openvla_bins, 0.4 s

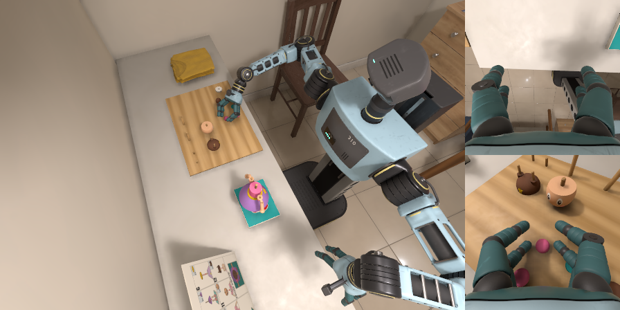R -35 -190 1120, -43 87 25, -83 -49 27, 37, tips 19 -27 131, 19 27 131, -19 27 131, -19 -27 131. L 297 340 644, 2 46 89, -39 -81 43, 112, tips 19 66 131, 19 -66 131, -19 -66 131, -19 66 131. Base. Camera 945, -2 -46 -89

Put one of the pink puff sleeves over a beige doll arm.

128 128 128 128 128 128 63 128 132 128 128 124 128 128 124 128 128 132 128 128 128 128 128 128 128 255 128 128 128 128 128 128 128 128 128 128 128 128 128 128 128
